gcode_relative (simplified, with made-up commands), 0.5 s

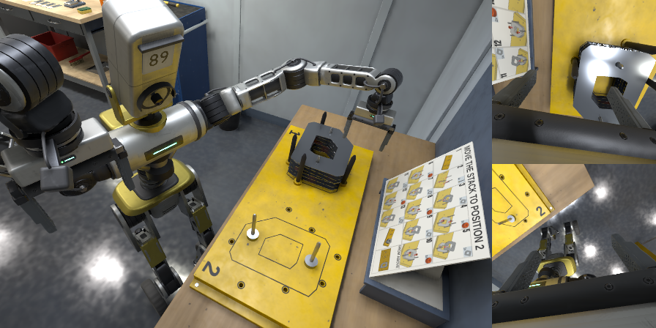R 332 -229 466, 0 0 -100, 0 -100 0, 110. L 439 539 245, 2 -2 -100, -96 -27 -2, 110. Base. Camera 675 -241 814, -50 50 -70, 68 73 4

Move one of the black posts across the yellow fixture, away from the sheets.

T2 G91 G1 X-10.8 Y16.7 Z-16.1 A0.7 B0.8 C4.5 S110.0
